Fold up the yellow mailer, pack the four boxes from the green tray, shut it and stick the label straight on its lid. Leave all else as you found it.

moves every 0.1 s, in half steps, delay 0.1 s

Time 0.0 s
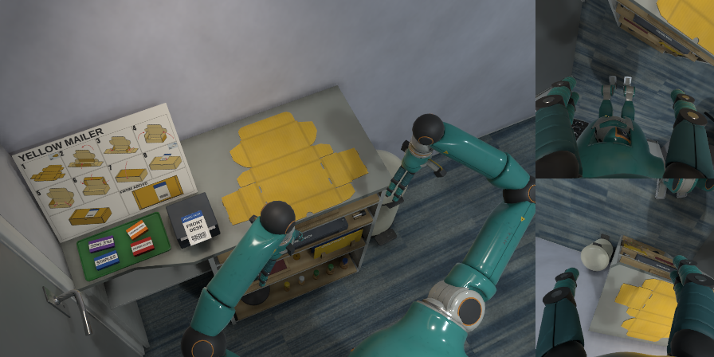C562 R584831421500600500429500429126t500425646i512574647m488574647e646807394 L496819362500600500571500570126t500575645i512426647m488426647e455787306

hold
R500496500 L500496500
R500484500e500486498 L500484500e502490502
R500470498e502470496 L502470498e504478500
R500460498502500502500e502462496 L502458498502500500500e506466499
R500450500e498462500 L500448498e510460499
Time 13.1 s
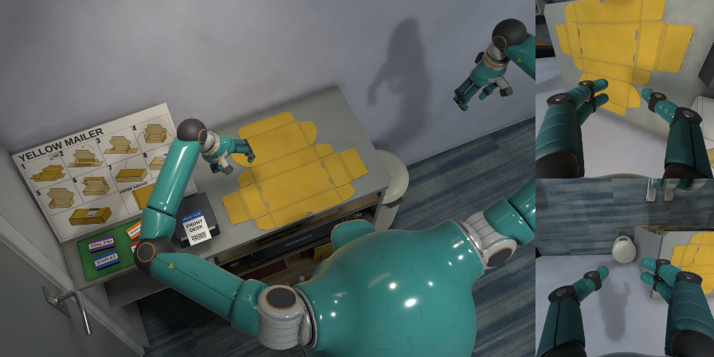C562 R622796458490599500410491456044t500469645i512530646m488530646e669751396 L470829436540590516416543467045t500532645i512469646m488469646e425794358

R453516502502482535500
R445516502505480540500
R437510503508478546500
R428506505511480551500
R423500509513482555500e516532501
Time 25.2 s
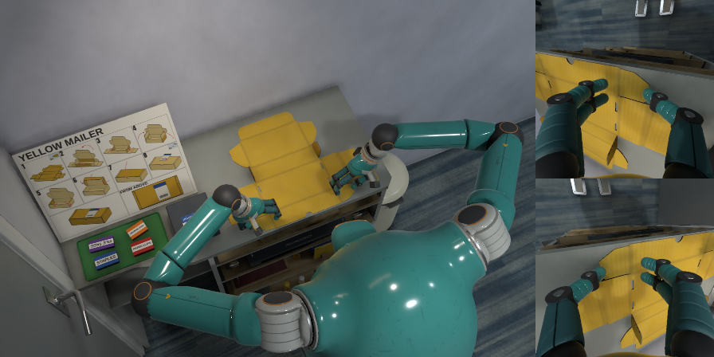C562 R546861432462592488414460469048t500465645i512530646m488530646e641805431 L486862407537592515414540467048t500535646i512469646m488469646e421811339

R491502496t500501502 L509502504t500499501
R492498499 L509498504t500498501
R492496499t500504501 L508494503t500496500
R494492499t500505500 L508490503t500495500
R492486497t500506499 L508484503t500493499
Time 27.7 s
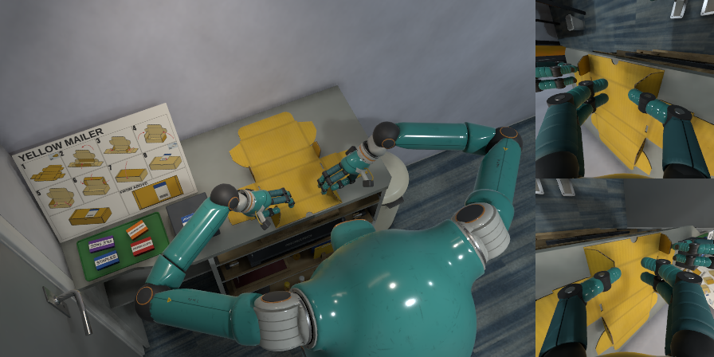C562 R533853427440577479427436474029t500484642i512530646m488530646e640811430 L500853412559578523428563472029t500516642i512469646m488469646e423817339

R481534495t500485503 L519534509t500514503
R487530496t500487502 L513530506t500511501
R496512497t500503500i500496500m500496500e498502500 L500508500t500509501
R508492503t500504500e508486501 L485478493
R517476507t500504500i500496500m500496500 L467462490500500502500
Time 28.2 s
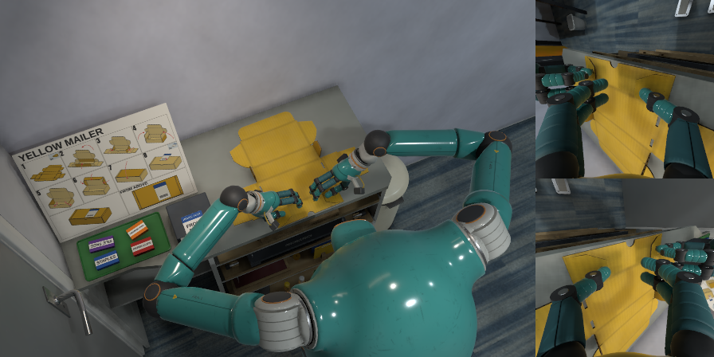C562 R529858426440577479427436474038t500473645i512528646m488528646e638813430 L503858413560577523428564473046t500532646i512469646m488469646e424819339

R525466510t500503500i500496500m500496500 L455458490499500506500t500503500
R533472510502500500500i500496500m500496500 L465470500497498516500t500498499
R538480513505500497500i500496500m500496500 L494486521497498528500t500496499
R534490512507502493500t500502500i500499500m500499500 L518498538496498536500
R523500508512502488500t500509498i500494499m500494499 L527502543493496537500
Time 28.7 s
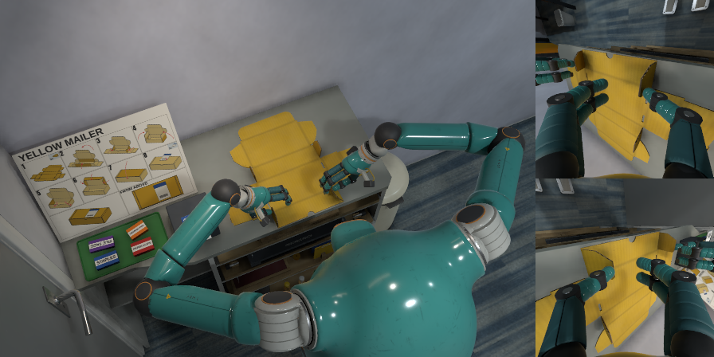C562 R537851429441578481426438473028t500478645i512523646m488523646e645806429 L496851415547586522419551471047t500533646i512469646m488469646e424811347

R512506502517502485500t500500501i500498500m500498500 L529502542493496537500
R504508499519504485500t500504499i500496499m500496499 L529502542495496538500
R503512496519504485500t500496501i500501501m500501501 L529502542495498538500
R502512498519504485500 L529504540495498538500
R502512498519504485500 L526514537496496534500
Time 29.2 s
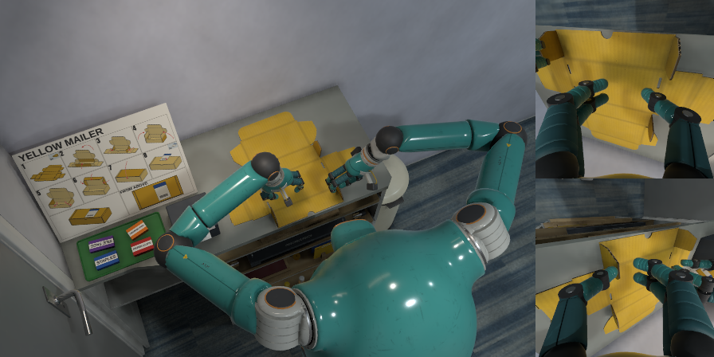C562 R540853430452587496418453466022t500481645i512520646m488520646e642804431 L503852426514597518408519466045t500532646i512469646m488469646e438805372

R501510496519504485500 L524530535496496532500
R501512496519504483500 L518544526498498524500
R500512498519504483500 L510554512
R500510498517504485500 L504550503
R501510496517502485500 L500534500
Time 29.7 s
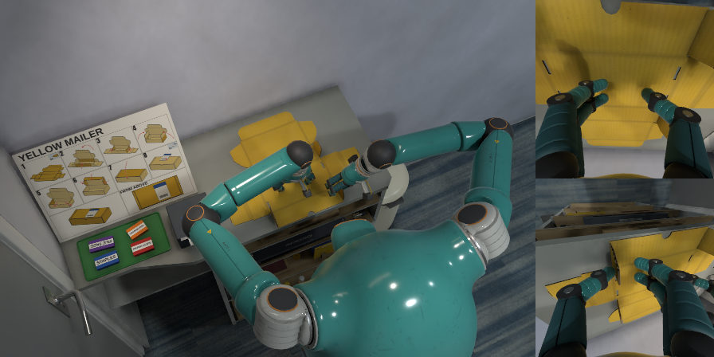C562 R541856430465593514411472463026t500478645i512521647m488521647e633805435 L507862433493599516407499464045t500532646i512469646m488469646e449807381

R500512498519502485500 L500522500
R502512498519504485500 L498524498
R500508500514504488500 L496526497
R500504502507502493500 L496526497i500498502
R500502502 Li500498503
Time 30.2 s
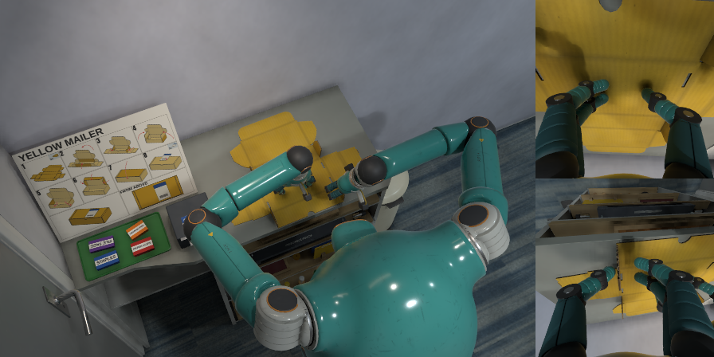C562 R541859429477593528408488463026t500478645i512521647m488521647e625806437 L507864433494598517407501465045t500532645i512471645m488469646e450808381

Li500497503
L496526497
Li500496504
hold
R497498504 Lt500498500i500495504
Li500494504
hold
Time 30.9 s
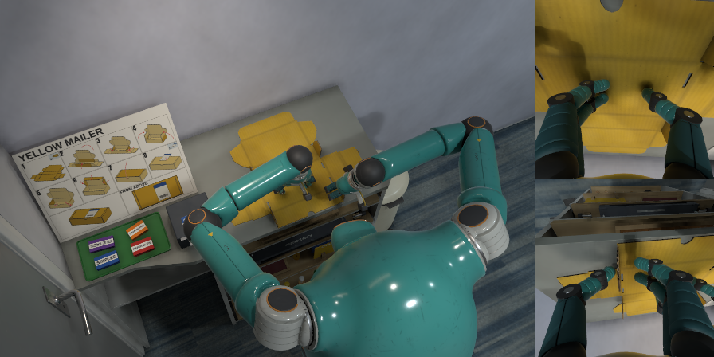C562 R541859429477593528408489463026t500478645i512521647m488521647e624807437 L507864433495598517406501465045t500533645i512472645m488469646e449808381

R499500504 Li500493504
Lt500497500
Rt500504500i500495500m500495500 Li500492504
Rt500505500 Li500492505
Rt500505500i500495500m500495500 Li500491505
Rt500505500i500494500m500495500
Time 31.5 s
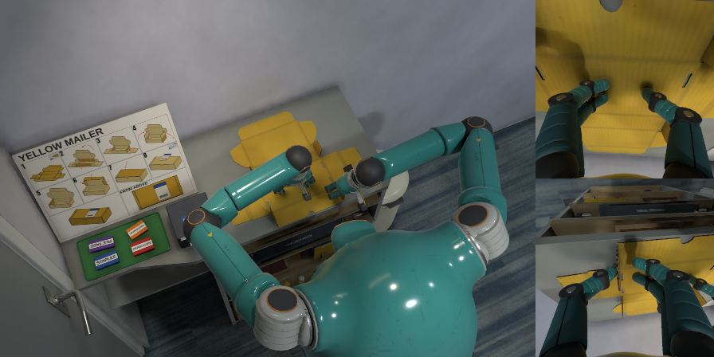C562 R541859429477593528408489463017t500483645i512517647m488517647e624807437 L507864433496598517406502465043t500531645i512472646m488469646e449808380

Rt500505500i500495500m500495500
Rt500505500i500494500m500494500 Li500489504
Rt500505500i500494500m500494500 Li500488504
Rt500505500i500494500m500494500
Rt500505500i500494500m500494500 Li500487504
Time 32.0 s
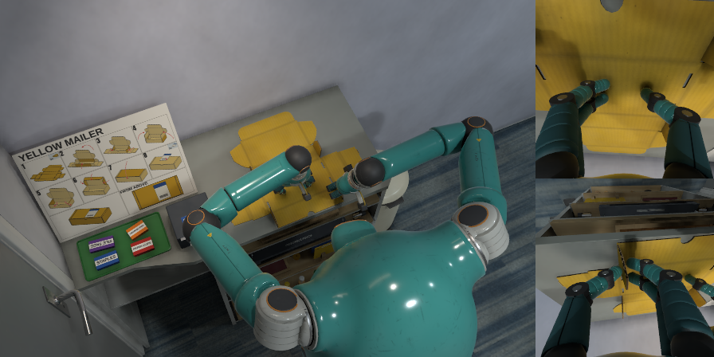C562 R541859429477593528408489463002t500489646i512508647m488509647e624806437 L507864433496598517406502465043t500530645i512472646m488469646e449808380

Rt500501499i500499499m500499499
Rt500512493i500492495m500491495 Li500486504
Rt500523486i500484490m500482490 Lt500500501
Rt500529481i500478488m500477487 Li500485504
Rt500528482i500479489 Lt500501500
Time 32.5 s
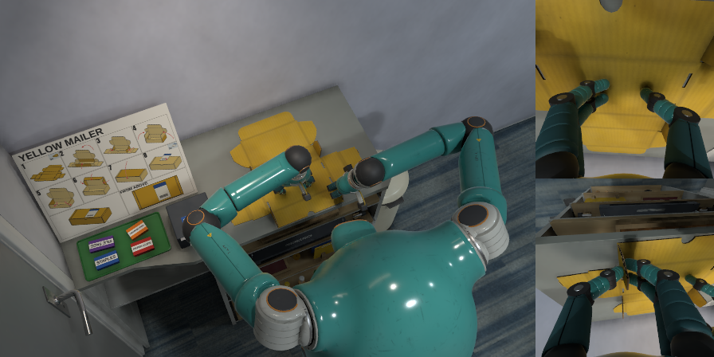C562 R541859429477593529408489463000t500492644i512505645m488506646e624807437 L507864433496598517406502465042t500530646i512471646m488469646e449808380

R498498502498500500500t500527483 Li500485504
R497496508487500496500i500480489 Lt500502500i500484504
R496492513473500491500
R495492517468500488500 Li500483504
R493492519466500488500 Lt500502500
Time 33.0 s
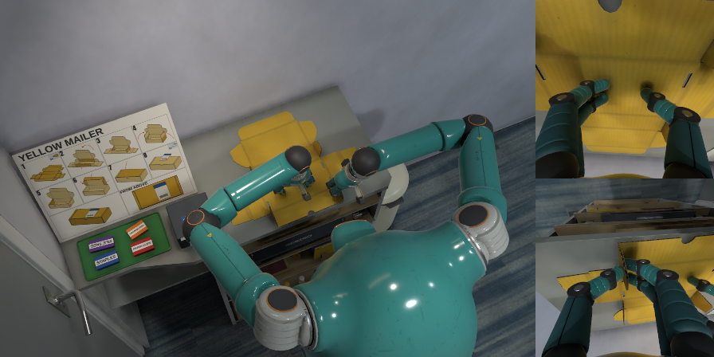C562 R541858431483598513407488465000t500492644i512505645m488506646e623804438 L507864433496598517406502465043t500531645i512471646m488469646e449808380

R492492521466500488500
R492494521466500488500 Li500482504
R492496521468500488500
R492496523468500488500 Li500481504
R492498523468500488500
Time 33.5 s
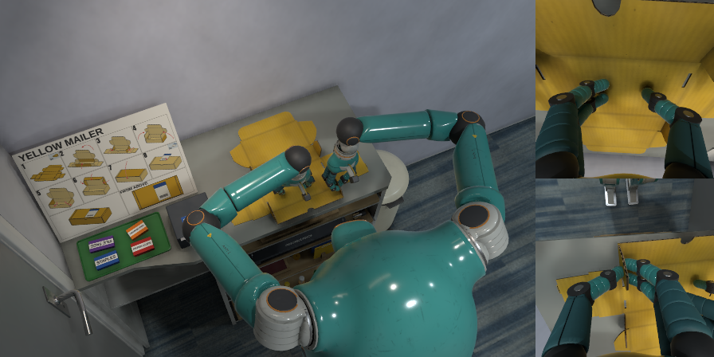C562 R540857434494598482406488468000t500492644i512505646m488506646e617803440 L507864433496598517406502465045t500532645i512471646m488469646e449808380

R492500523466500486500
R490502525466502486500 Li500481503
R489504528468502488500 Lt500499500i500480503
R488508532470500488500
R487512536473500489500
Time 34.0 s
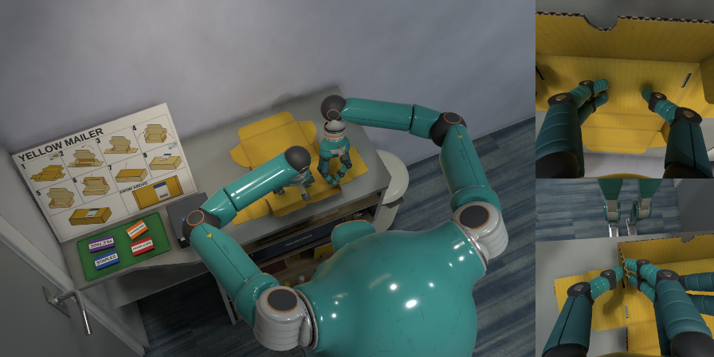C562 R538857438504588452405489472000t500492644i512505645m488506646e604805440 L507864433496598517407502464045t500532645i512470646m488469646e449808380

R487520538481500493500 L500528498497500506500
R487528536491500496500t500521488i500485492m500483491
R491524527t500507497i500495498m500494497
Rt500499500i500501500m500500499
Rt500497500i500502500m500501499 Li500481504
